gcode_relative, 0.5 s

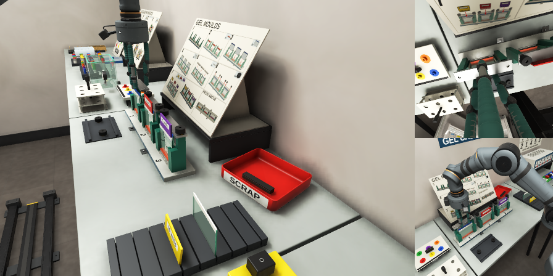R 596 254 137, 0 0 -100, 50 -87 1, 42. Base. Camera 410 -656 399, 40 79 -47, 90 -44 2

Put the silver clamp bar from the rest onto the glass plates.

G91 G1 X0.4 Y0.2 Z-5.7 A0.0 B0.0 C0.0 S34.0
